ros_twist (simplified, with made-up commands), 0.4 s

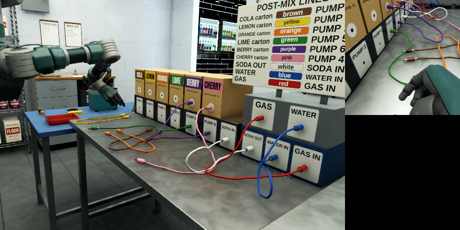R 588 -174 927, 56 -28 -78, -43 -90 1, 14, tips 14 27 124, 15 67 125, 6 44 74, -10 41 66, -22 39 60. Base. Camera -476 -1105 1195, 85 48 -23, 50 -87 3

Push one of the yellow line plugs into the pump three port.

twist: {linear: {x: 0.116, y: 0.104, z: -0.081}, angular: {x: -0.01, y: 0.00, z: -0.12}}
gripper: {position: 0.013}
thumb: {thumb_x: 0.000, thumb_y: 0.000, thumb_z: 0.000}
index: {index_x: 0.000, index_y: 0.000, index_z: 0.000}
middle: {middle_x: 0.000, middle_y: 0.000, middle_z: 0.000}
ring: {ring_x: 0.000, ring_y: 0.000, ring_z: 0.000}
little: {little_x: 0.000, little_y: 0.000, little_z: 0.000}
cmd_vel: {linear: {x: 0.000, y: 0.000}, angular: {z: 0.000}}
